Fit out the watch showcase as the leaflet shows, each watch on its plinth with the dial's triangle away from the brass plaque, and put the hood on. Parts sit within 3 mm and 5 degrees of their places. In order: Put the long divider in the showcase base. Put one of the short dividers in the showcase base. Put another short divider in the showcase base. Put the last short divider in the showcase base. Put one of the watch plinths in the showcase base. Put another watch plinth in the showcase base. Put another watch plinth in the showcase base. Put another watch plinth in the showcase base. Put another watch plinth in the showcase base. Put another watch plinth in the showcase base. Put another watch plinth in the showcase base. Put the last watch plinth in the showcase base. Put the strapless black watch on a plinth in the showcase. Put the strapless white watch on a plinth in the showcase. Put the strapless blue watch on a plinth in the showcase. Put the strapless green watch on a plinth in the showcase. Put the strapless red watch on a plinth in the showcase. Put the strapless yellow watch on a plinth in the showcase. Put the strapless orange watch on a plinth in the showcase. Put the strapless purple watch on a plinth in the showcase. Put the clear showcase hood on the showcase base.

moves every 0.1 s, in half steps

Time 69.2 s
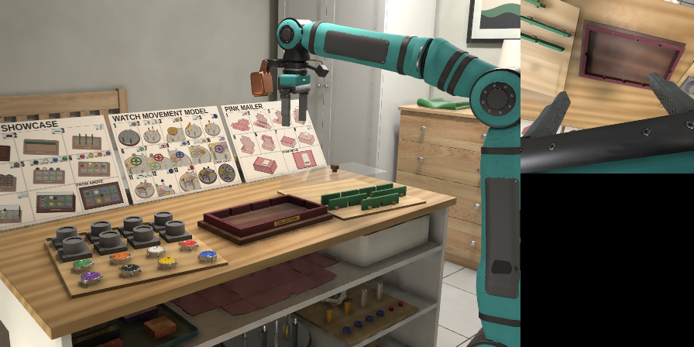C514 R526557612500600500456500410110

R501498497
E510492
E535473
E569445
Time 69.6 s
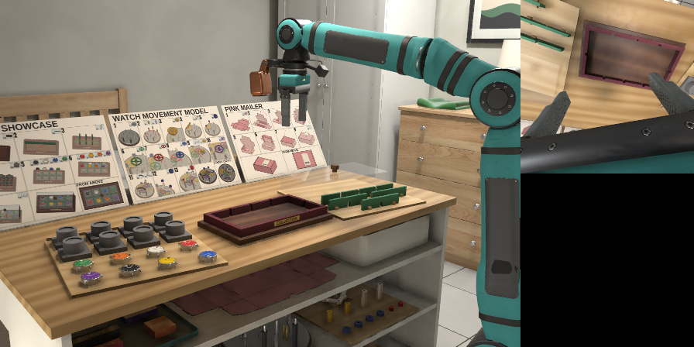C514 R526557612500600500456500410110

E602419
E623402
E627399
E612411
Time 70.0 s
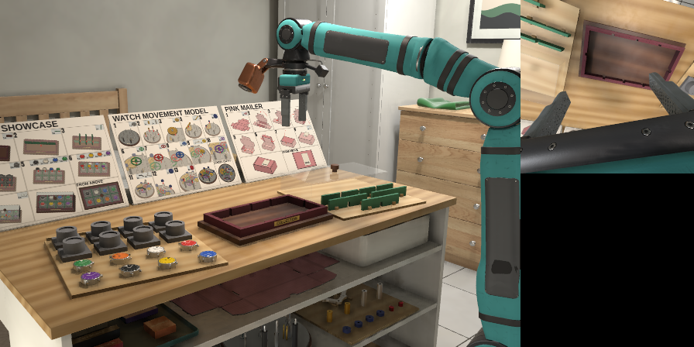C514 R526557612500600500456500410110

E580436
hold
hold
hold
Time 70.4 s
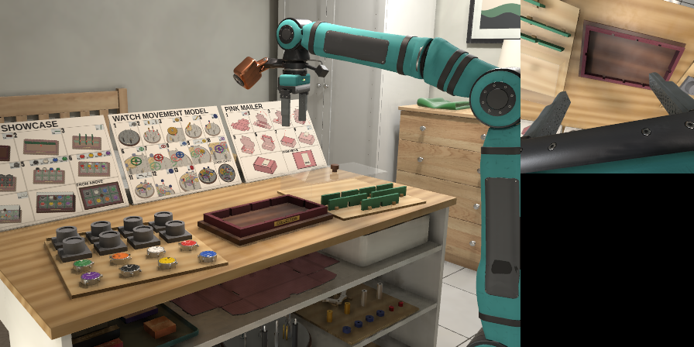C514 R526557612500600500456500410110

hold
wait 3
E493508
E473531
E443564
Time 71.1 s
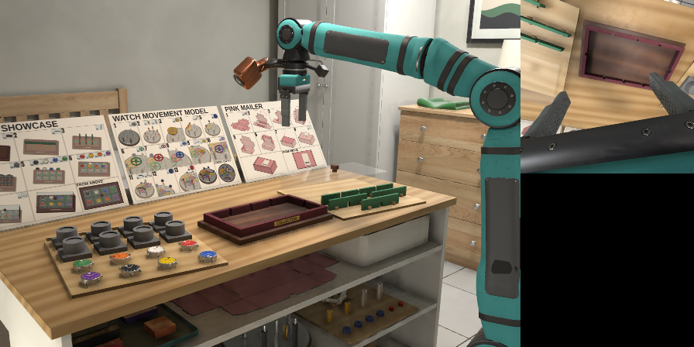C514 R526557612500600500456500410110

E411598
E388623
E379633
E385626
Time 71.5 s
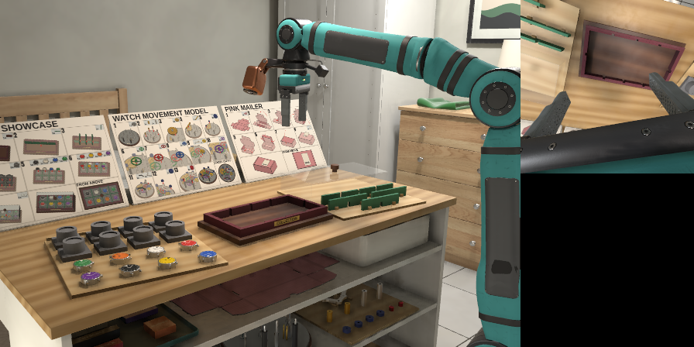C514 R526557612500600500456500410110

E406603
E438568
hold
hold
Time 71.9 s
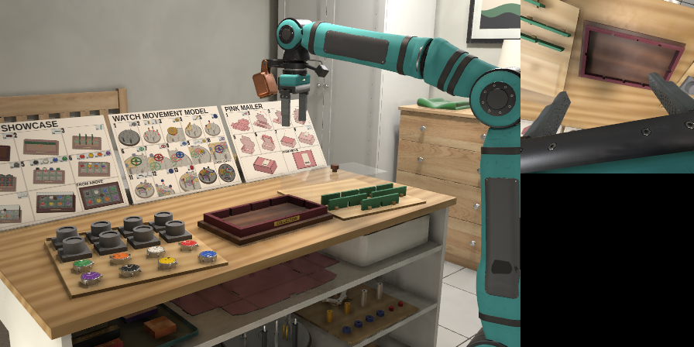C514 R526557612500600500456500410110

hold
hold
hold
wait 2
B506505500
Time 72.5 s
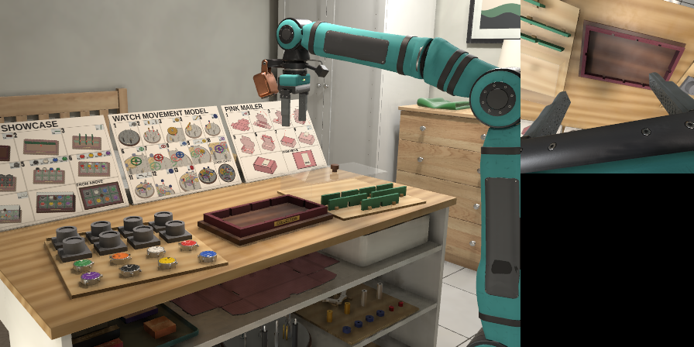C514 R526557612500600500456500410110

B516514500
B526523499
B529526499
B524521500
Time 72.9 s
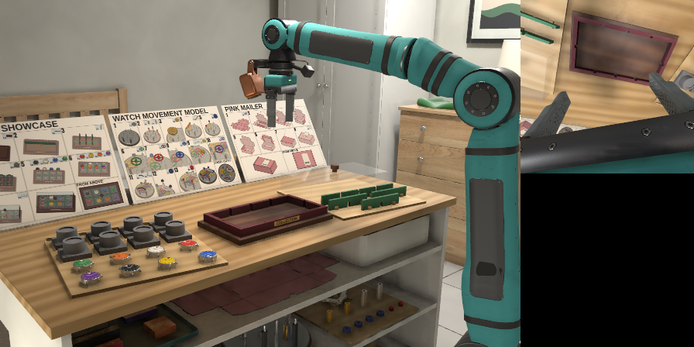C514 R514557609500600500456500410110

B512511500
R509494500
hold
hold
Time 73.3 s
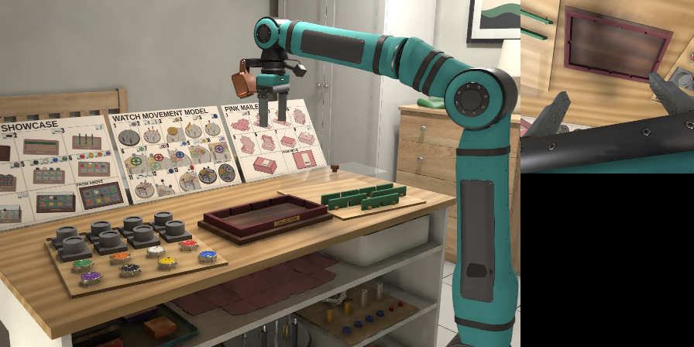C514 R512557607500600500456500410110

hold
hold
hold
R507498501500498500460
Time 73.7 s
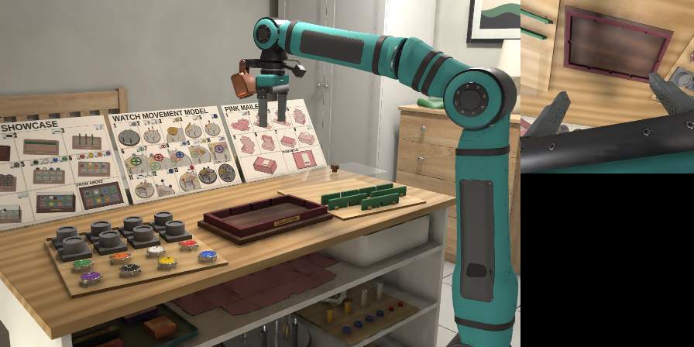C514 R511557608500600500456500410110

R515498508500494500460
R538498524500486500460
R562500542500476500460
R592512562500464500460
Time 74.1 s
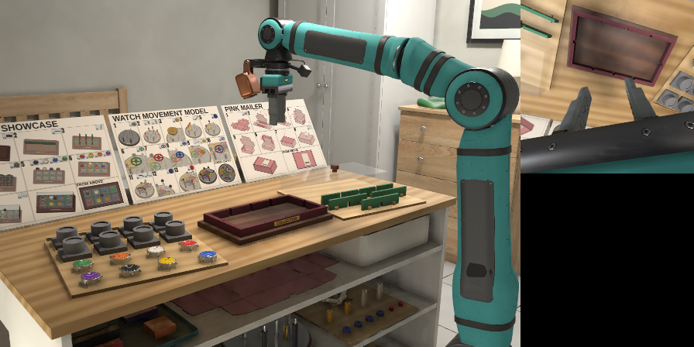C514 R514557610500600500460500408047

R614528578500454500479
R629550588500448500500
R634570594502446499500
R637584593502446500500
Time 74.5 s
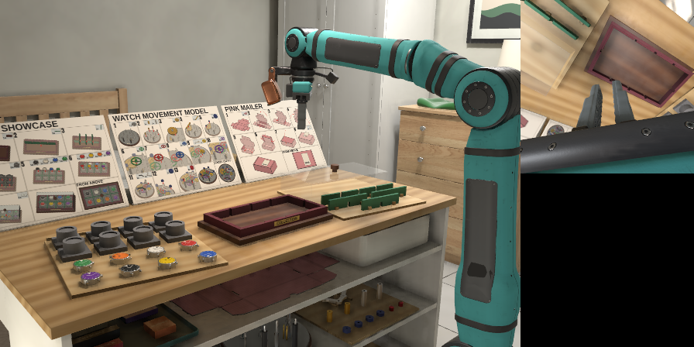C514 R535564625500600499488499401016

R638590594502446500500
R638592594502446500500
R637594595502446500500
R636594594502446500500
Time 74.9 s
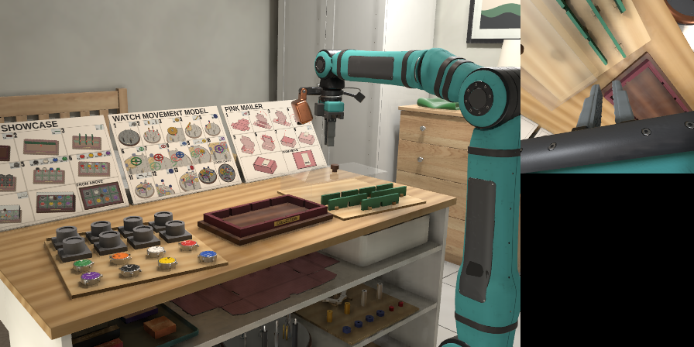C514 R557579640499600500519500402016

R633592591502446498500
R621588583502452499500
R601578568501460498500
R571558547501472498500
